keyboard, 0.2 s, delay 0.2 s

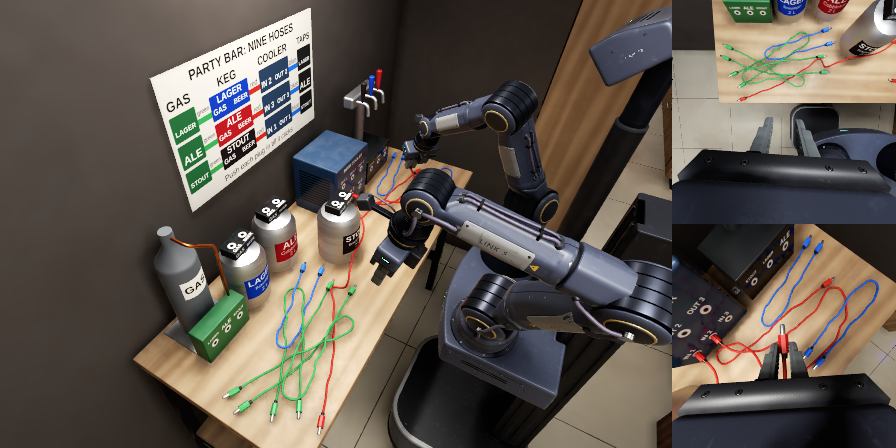R 266 792 1158, -14 90 41, 96 3 27, 14. L 96 596 504, -21 97 15, 58 0 82, 31. Base. Camera 1759, 0 68 73, 100 -1 0

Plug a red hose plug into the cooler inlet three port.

R> a23 f24 s4 q8 x14
